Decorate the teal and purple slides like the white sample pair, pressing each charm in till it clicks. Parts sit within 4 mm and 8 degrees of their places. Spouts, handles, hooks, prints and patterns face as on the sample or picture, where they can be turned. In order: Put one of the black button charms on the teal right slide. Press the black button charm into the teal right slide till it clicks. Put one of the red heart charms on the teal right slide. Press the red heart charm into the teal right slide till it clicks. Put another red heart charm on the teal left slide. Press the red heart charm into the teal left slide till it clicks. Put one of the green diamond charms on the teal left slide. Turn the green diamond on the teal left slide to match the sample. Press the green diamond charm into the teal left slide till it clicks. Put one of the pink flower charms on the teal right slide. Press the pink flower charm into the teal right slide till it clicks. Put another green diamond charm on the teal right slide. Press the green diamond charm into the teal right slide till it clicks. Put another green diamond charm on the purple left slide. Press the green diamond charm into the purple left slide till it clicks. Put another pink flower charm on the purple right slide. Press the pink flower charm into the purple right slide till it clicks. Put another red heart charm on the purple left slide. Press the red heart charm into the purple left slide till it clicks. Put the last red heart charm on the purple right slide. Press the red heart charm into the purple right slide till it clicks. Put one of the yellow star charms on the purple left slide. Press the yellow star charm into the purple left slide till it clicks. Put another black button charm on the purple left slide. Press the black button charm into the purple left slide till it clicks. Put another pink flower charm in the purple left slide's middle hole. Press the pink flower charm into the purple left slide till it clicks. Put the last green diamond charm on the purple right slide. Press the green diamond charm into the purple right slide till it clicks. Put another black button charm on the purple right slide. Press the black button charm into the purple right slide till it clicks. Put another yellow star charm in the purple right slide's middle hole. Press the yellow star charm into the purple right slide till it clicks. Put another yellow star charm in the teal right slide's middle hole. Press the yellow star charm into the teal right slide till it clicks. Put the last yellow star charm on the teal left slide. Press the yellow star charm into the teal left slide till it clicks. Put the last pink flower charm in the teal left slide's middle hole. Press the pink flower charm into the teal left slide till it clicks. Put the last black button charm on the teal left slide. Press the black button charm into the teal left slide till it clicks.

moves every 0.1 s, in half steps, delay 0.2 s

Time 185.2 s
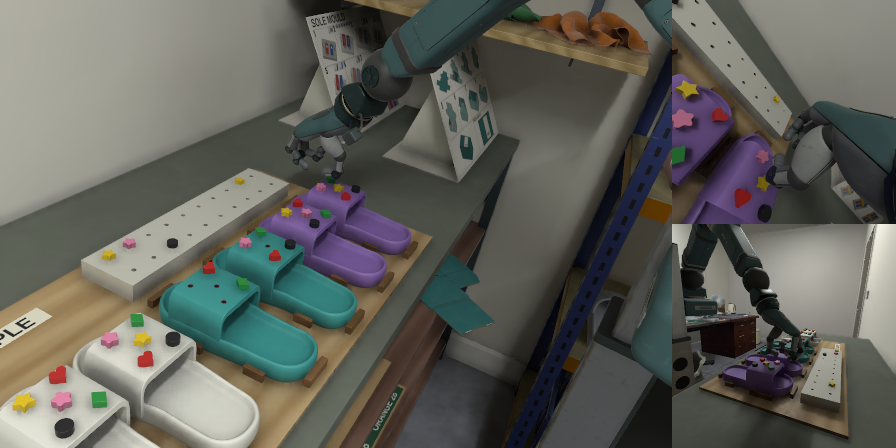C530 R504607475514598517413504549014t518526606i517568608m506543574e571498406

R396524526
R407534523501500506500
R424542520501502508500
R451544513500504509500
R476538506499504507500
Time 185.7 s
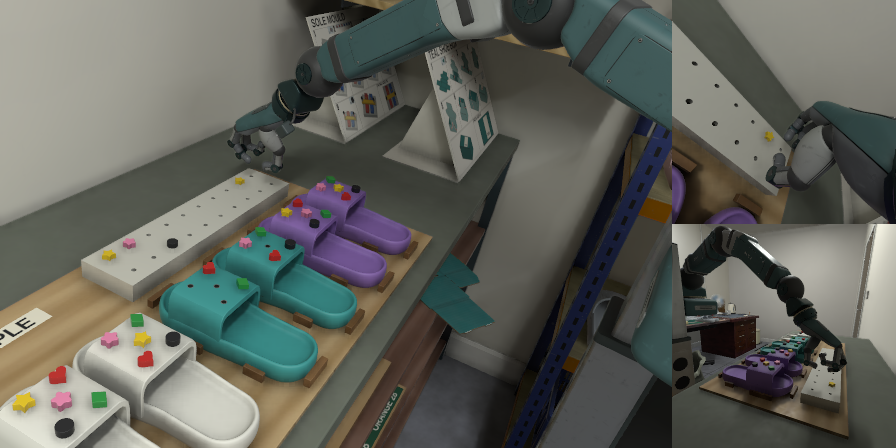C530 R479614482509598515412501548014t518527606i517567608m506543574e560521410

R492524501
hold
R499502498501500502500
hold
hold
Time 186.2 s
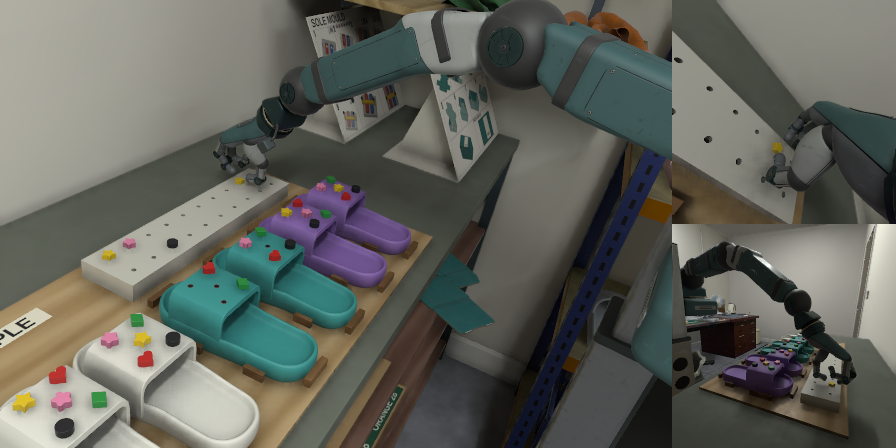C530 R476619483507599515413498550014t518527606i517567607m506543574e559528411

hold
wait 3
R499514503t500505500i500495500
R497526503
R497522503
Ri501495500
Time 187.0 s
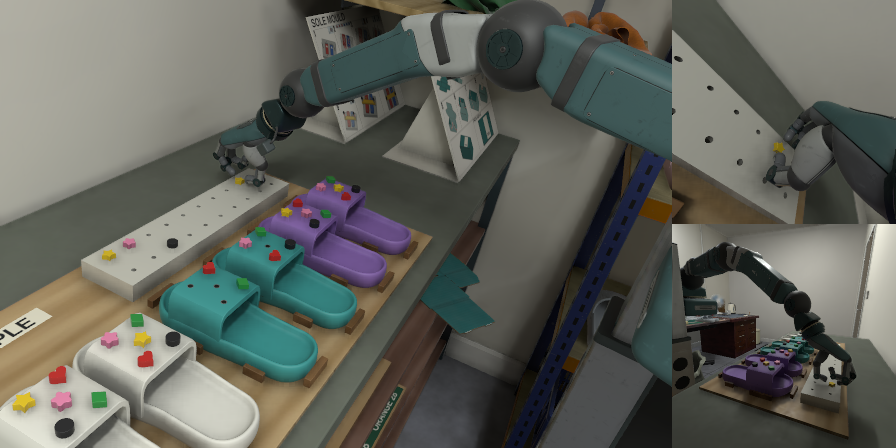C530 R476622483506599515413498550009t518530606i518564608m506543574e558531411

R499502498
Rt500498500i500496500
R502502499t500500499i500500499m500500499
R502502499t500502499i500498499m500500497
Ri500499499
